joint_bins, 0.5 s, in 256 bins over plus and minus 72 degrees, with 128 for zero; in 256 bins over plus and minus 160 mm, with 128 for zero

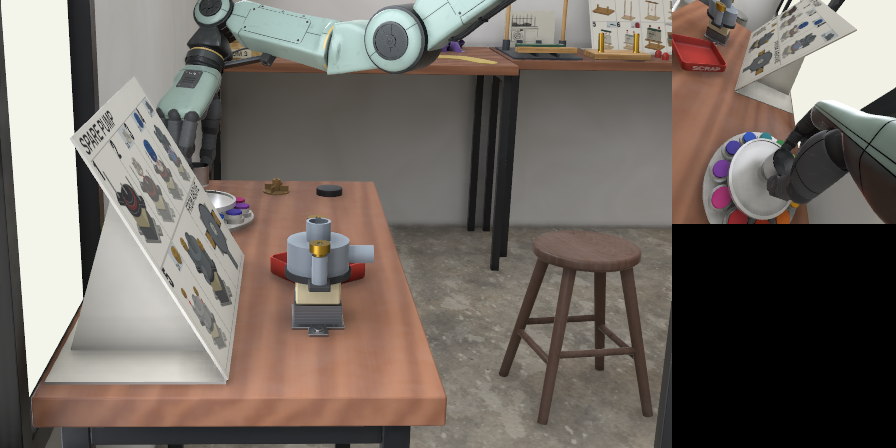R joints 23 46 52 37 -101 -91, 705 -136 89, 0 0 -100, 27 96 0, 23, tips 19 26 149, 20 84 150, 8 52 90, -13 49 80. Torso joints 647. Base. Camera 331 1424 466, 9 -96 -28, -100 -10 2

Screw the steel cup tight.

129 114 154 126 138 162 15 129 135 126 130 119 125 128 128 125 128 128 125 128 128 128 128
